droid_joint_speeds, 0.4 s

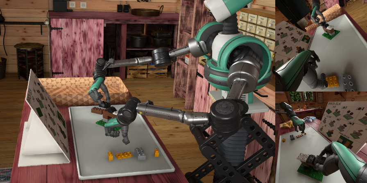R joints 66 30 -56 52 109 -75 -29, 574 -118 103, -47 40 -79, 66 75 -1, 15, tips 15 25 124, 16 65 126, 7 45 62, -10 43 56, -22 42 51. L joints 46 55 -50 94 89 -55 -32, 510 195 60, -7 -10 -99, -57 82 -4, 27, tips 17 -18 106, 16 -76 108, 6 -43 74, -10 -40 66, -21 -39 60. Torso joints 247. Base. Camera 556 1507 711, -8 -95 -32, -100 7 4

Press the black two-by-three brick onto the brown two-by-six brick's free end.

[0.00, 0.00, 0.00, 0.00, 0.00, 0.00, 0.00, 1.00, 0.004, -0.001, 0.002, 0.000, 0.000, 0.000, 0.000, 0.000, 0.000, 0.000, 0.000, 0.000, 0.000, 0.000, 0.000, 0.08, -0.11, 0.02, -0.39, 0.26, -0.38, -0.85, 0.72, 0.000, 0.000, 0.000, 0.000, 0.000, 0.000, 0.000, 0.000, 0.000, 0.000, 0.000, 0.000, 0.000, 0.000, 0.000, 0.000, 0.000, 0.000, 0.000]
